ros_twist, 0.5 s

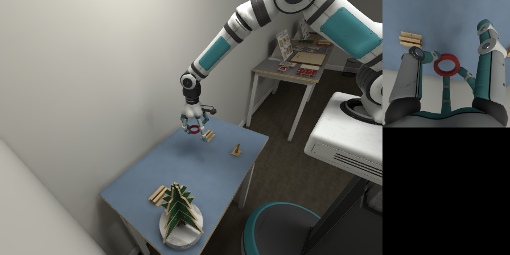R 617 192 169, 0 -3 -100, 62 78 -2, 52, tips 0 -32 146, 89 -29 145, 20 28 146, -20 28 146, -89 -29 145. Camera 150 705 702, 55 -58 -61, -75 -66 -5

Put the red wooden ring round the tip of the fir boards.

twist: {linear: {x: -0.124, y: 0.185, z: 0.095}, angular: {x: 0.02, y: 0.00, z: -0.20}}
gripper: {position: 0.037}
thumb: {thumb_x: 0.000, thumb_y: 0.000, thumb_z: 0.000}
index: {index_x: 0.000, index_y: 0.000, index_z: 0.000}
middle: {middle_x: 0.000, middle_y: 0.000, middle_z: 0.000}
ring: {ring_x: 0.000, ring_y: 0.000, ring_z: 0.000}
little: {little_x: 0.000, little_y: 0.000, little_z: 0.000}
